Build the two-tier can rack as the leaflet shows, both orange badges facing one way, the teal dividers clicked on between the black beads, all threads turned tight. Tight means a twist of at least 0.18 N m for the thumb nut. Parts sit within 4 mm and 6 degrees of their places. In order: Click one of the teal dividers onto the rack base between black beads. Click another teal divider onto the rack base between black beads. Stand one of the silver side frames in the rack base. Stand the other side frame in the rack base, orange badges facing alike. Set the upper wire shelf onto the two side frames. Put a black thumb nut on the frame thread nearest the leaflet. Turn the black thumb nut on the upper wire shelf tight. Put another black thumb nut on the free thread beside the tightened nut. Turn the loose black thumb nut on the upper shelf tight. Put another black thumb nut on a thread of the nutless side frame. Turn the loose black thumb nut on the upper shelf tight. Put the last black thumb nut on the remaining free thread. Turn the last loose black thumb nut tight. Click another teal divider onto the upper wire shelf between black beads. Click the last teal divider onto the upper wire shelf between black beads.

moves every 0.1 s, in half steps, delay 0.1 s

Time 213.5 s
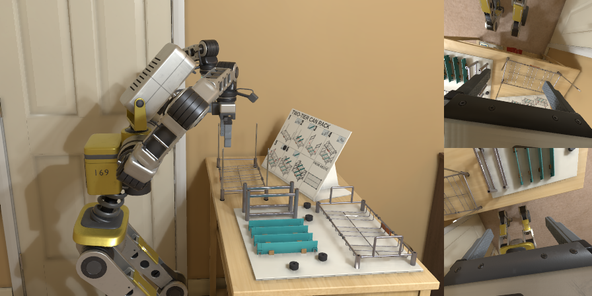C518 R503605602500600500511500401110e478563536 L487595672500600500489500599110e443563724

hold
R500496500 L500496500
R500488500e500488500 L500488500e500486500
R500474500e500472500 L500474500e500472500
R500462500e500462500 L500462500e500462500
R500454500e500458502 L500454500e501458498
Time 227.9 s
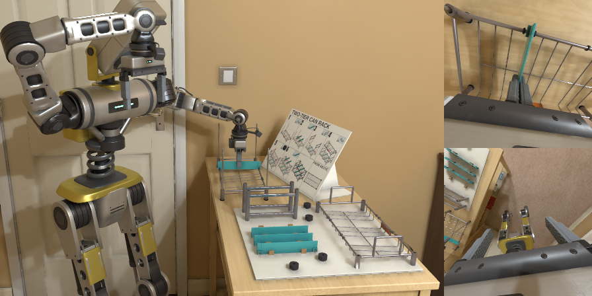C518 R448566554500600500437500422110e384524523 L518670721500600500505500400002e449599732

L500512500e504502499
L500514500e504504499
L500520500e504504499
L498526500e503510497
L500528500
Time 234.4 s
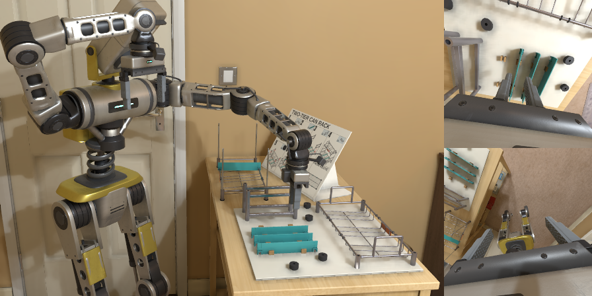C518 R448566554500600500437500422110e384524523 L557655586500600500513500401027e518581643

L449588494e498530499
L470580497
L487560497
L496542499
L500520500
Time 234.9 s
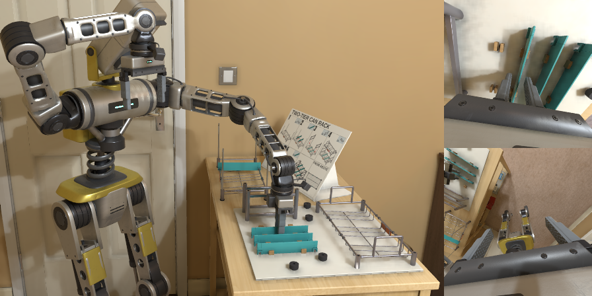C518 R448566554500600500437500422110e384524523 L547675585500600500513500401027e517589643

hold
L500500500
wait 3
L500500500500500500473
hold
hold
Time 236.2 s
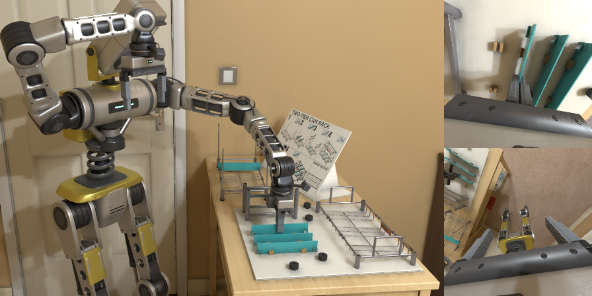C518 R448566554500600500437500422110e384524523 L547673585500600500513500401002e517588644

L487400555
L482402577500502502500
L478412592
L476420601500502502500
L475428607500504500500e475468615
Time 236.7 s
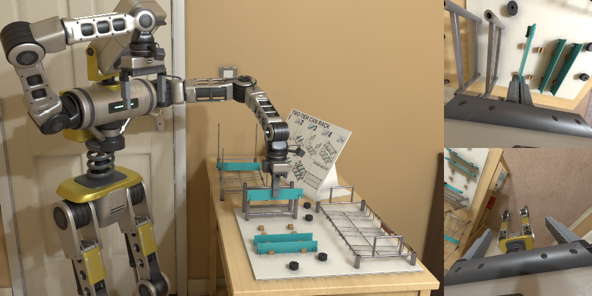C518 R448566554500600500437500422110e384524523 L543648602500600500512500401002e519573667

L473436614
L469442617502502501500
L469446617502502501500
L471448616
L472448618502504501500
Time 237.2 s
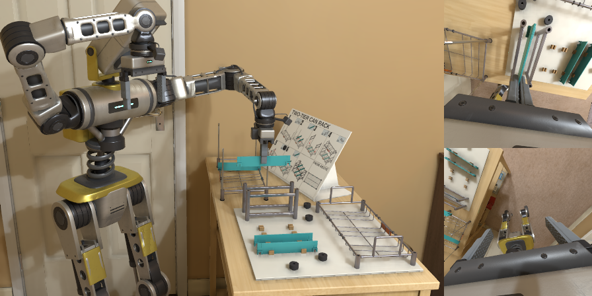C518 R448566554500600500437500422110e384524523 L535631632501600500510500400002e508571699

L470460621
L469482625500502502500
L472518618500502502500
L475560605502504501500e410558553
L479590590e414550542
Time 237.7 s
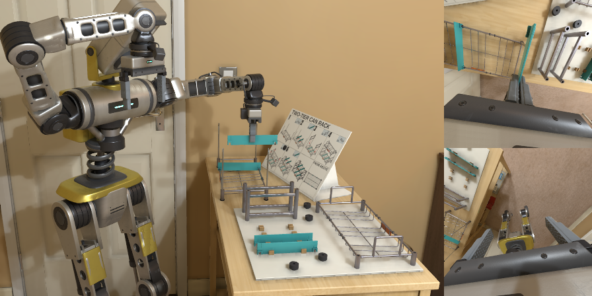C518 R448566554500600500437500422110e384524523 L527624664500600499508499400002e486584722

L482604577e419536532
L483604570500502500500e430524524
L485596564e440516517
L488578552e457510511
L493556537e473506507
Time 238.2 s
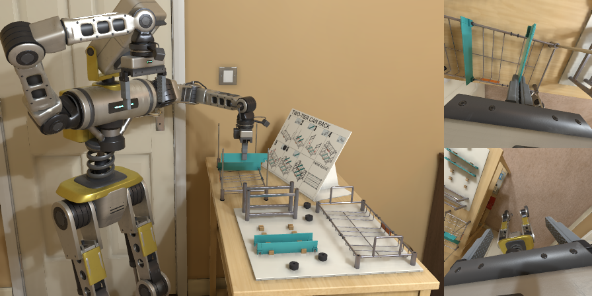C518 R448566554500600500437500422110e384524523 L522651686499600500505500400002e465593730

L495534522502502500500
hold
L500502500500500500500
hold
L500498500
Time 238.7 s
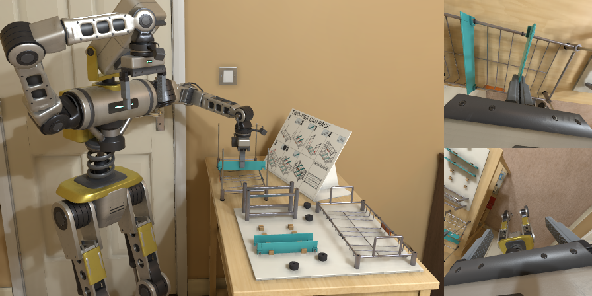C518 R448566554500600500437500422110e384524523 L521659691500600500505500400002e462594731

hold
hold
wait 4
L500500498
hold
hold
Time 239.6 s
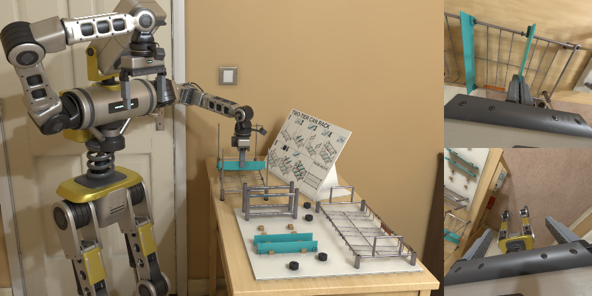C518 R448566554500600500437500422110e384524523 L520659691500600500505500400002e462594731

hold
L500522500
L500544500500498500500
L500550502e505508497
L500542500
L500530500
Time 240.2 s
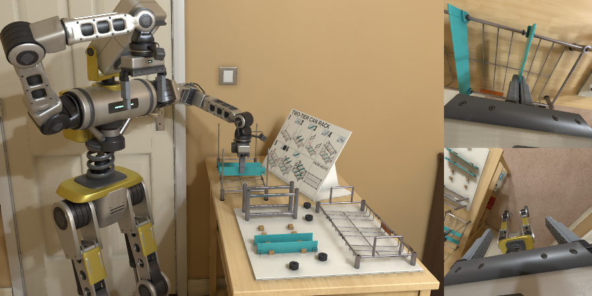C518 R448566554500600500437500422110e384524523 L520667691499600501505501400002e463594731

L500518500
L500512500
L500512500e508490500
L500518500e514486499
L500522500e514486499
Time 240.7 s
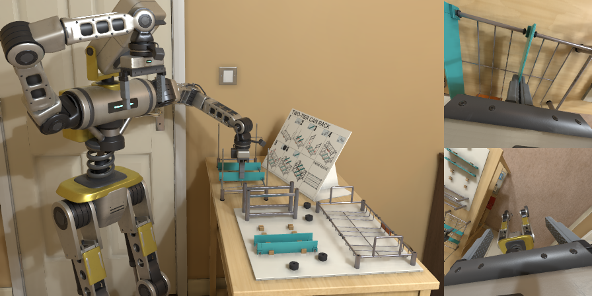C518 R447566554500600500437500422110e384524523 L520671691500600501505501400002e465593730

L500526500e514488499
L500530500e514488499
L500532500
L500530500
L500524502
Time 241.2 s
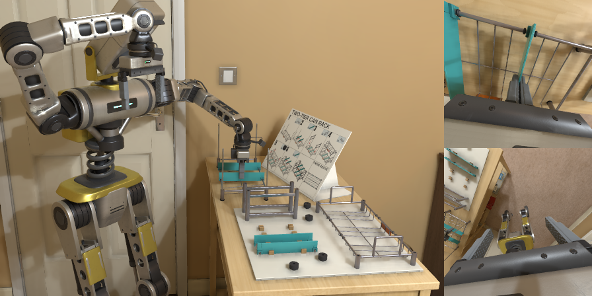C518 R447566553501600500437501422110e384524523 L520671691500600500505500400002e467590730

L500518500e508494498
L502512500e504490501
L502506500
hold
hold
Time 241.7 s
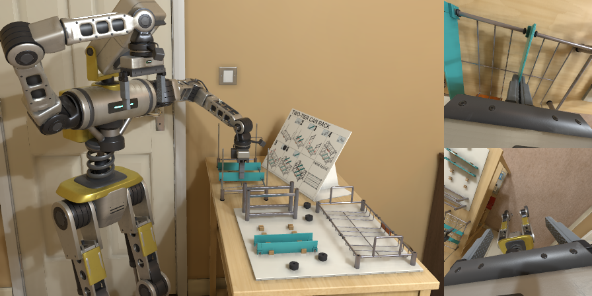C518 R448566554500600500437500422110e384524523 L520671691500600500505500400002e467589730

hold
L502502500
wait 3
L500500500
hold
hold
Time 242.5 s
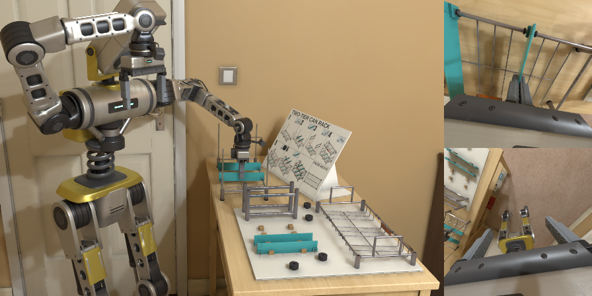C518 R448566554500600500437500422110e384524523 L520671691500600500505500400002e467589731

hold
L500500500500500500540
L500500500500500500540
L500500500500500500540
L500500500500500500514
hold
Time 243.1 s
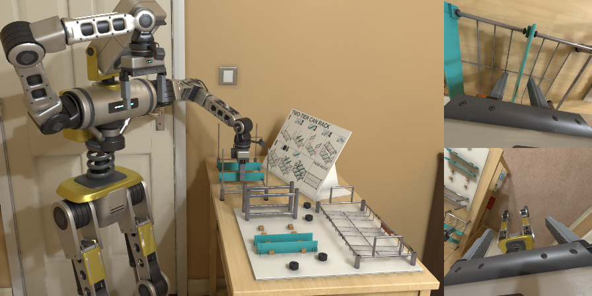C518 R448566554500600500437500422110e384524523 L520671691500600500505500400050e467589731

hold
hold
L500488500
L502470500
L508442490
L516414473500498500500e506500499
